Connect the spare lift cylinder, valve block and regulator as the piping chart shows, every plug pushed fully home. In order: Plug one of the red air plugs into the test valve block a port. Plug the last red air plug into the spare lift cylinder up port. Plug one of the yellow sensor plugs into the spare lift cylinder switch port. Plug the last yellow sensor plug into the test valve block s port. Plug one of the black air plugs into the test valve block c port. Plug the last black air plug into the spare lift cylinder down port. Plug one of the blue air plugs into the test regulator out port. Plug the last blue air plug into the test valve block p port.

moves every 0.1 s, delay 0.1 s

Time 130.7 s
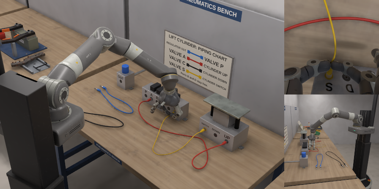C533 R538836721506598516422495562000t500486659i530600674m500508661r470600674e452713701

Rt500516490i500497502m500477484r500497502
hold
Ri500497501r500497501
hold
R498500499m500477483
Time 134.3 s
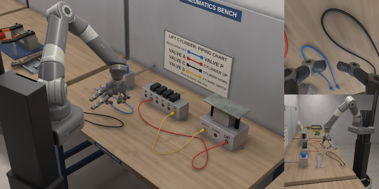C533 R459823732488597523404495473022t500476658i530625657m500522660r470625657e405681700

R449500513501483502500e477495495
R449500513501483502500
R449500514501482501500
R449501514501482501500
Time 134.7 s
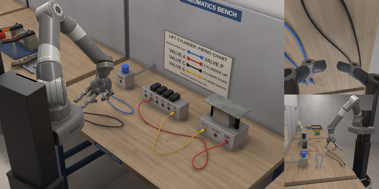C533 R436824738481596520414494449022t500476658i530625657m500522660r470625657e394679698

R450501513501483501500
R450500513501483502500e478501496
R450500513501483502500e478503496
R450501513501483501500e479503496
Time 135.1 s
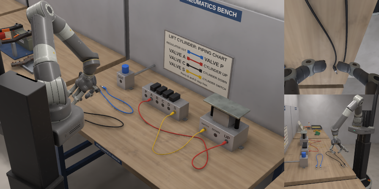C533 R411824745474596515434494425022t500476658i530625657m500522660r470625657e381679695

R453500513501484501500e482503496
R459500511501486501500e485504497
R471501507501490501500e489504498
R483500504501494501500e494502499
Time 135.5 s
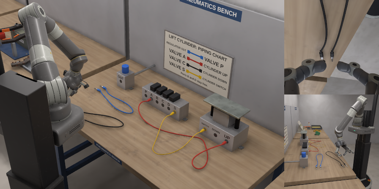C533 R391824750471595510453495412022t500476658i530625657m500522660r470625657e374681694

R493499502
hold
R500500500
hold
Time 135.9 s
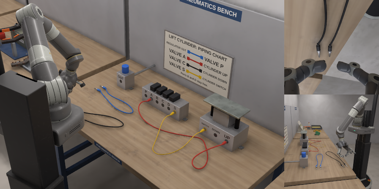C533 R388824751470595509456495410022t500476658i530625657m500522660r470625657e373681694

R500501500
R500507500501501500500
R499515501502503499500
R497524502503506499500
R496530502503507499500
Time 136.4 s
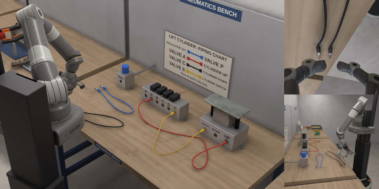C533 R388827751471595511454496411022t500476658i530625657m500522660r470625657e373683695

R498531501502505499500
R499527501502503499500
R500522501e498518508
R500516500
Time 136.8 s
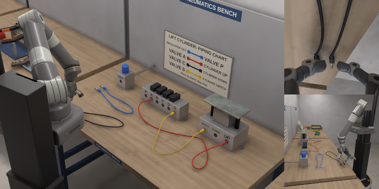C533 R387842752473595517447500415022t500476658i530625657m500522660r470625657e372693700

R500510499
R501505500
hold
hold
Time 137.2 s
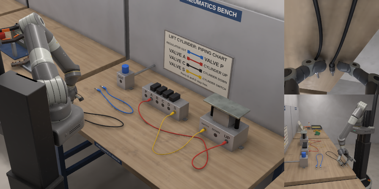C533 R387845752473595517447500415021t500477657i530625657m500522660r470625657e372695701

R499501500
Rt500499501
R499501499t500504500m500495500
R500501499
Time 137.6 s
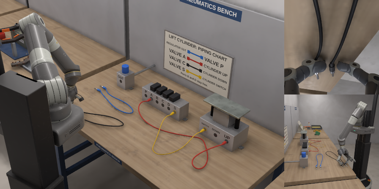C533 R387845752473595517447501415021t500477657i530625657m500522660r470625657e372695701

Rt500504500m500495500
R501502499t500504500m500495500
Rm500495500
Rt500503500m500495500
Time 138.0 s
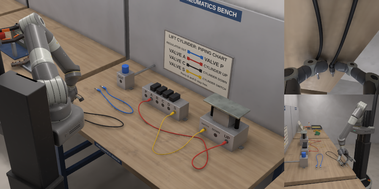C533 R387846752473595517447501415012t500481658i530625657m500516660r470625657e372695701

R499501500t500504500m500495500
Rt500504500m500495500
Rt500500499m500499500
Rt500504498i500498502m500493496r500497503
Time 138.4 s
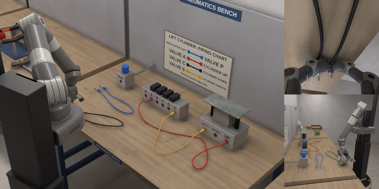C533 R388846752473595517447501415005t500483658i530625657m500511661r470625657e373695701

Rt500508496i500494505m500487493r500493506
Rt500510495i500491508m500484491r500493506
Ri500492506r500492506
Ri500492506r500492506
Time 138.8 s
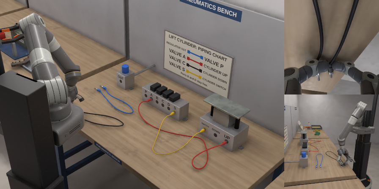C533 R387846752473595517447501415004t500483658i530618663m500511661r470618662e373695701

Ri500492506m500484490r500492506
Ri500492505r500492505
Ri500492505r500492505
R499500499t500514492m500479486r500492505
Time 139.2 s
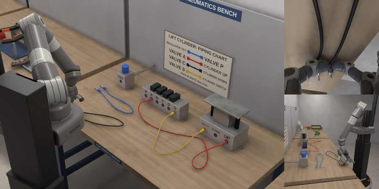C533 R387846752473595517447501415004t500483658i530608670m500511661r470608670e373695701

R499496499t500515491i500494503m500477484r500492504
R501488499
R505479499499502500500t500515491i500495503m500476484r500496502
R510469497499504500500t500515491i500495503r500495502
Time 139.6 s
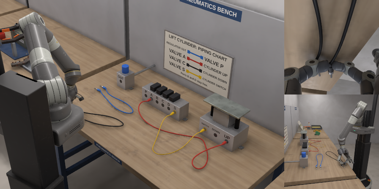C533 R388842751473595517447500415001t500485657i530601673m500509660r470599674e373691699

R516461495499505501500t500513493i500495502m500480487r500495502
R521456493498507501500t500511494i500498501m500483489r500496502e506468482
R524455492498508500500t500512493i500499500m500480487
R524460493498510500500t500513492i500498500m500478485
